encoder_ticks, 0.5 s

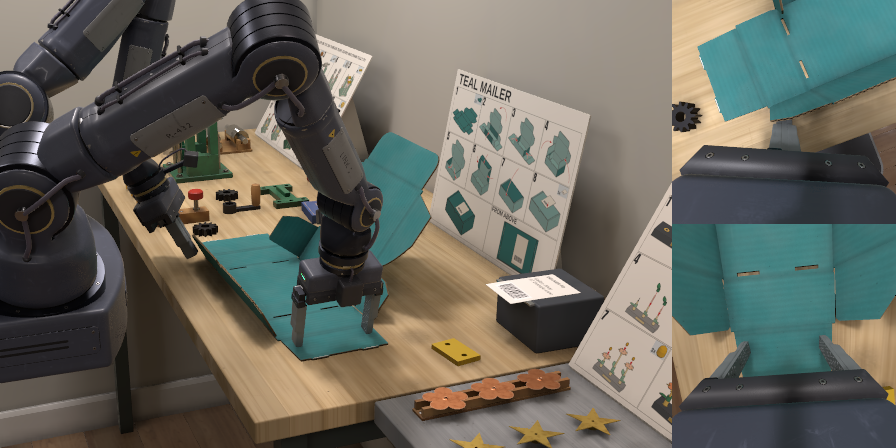R joints 17 52 18 102 -38 33 -65, 460 -143 17, -1 26 -97, 100 6 0, 100. L joints -8 47 -35 146 -27 -42 -14, 329 234 26, 44 -11 -89, -40 -91 -9, 0. Torso joints 569. Base. Camera 5 -1393 640, 33 89 -33, 94 -34 0
2243,2645,2257,3213,1612,2422,1305,100,1959,2588,1655,3705,1738,1576,1888,0,569,0,0,2048

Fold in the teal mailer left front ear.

2246,2666,2249,3211,1598,2409,1293,100,2071,2487,1867,3539,1529,1912,2116,0,568,0,0,2048
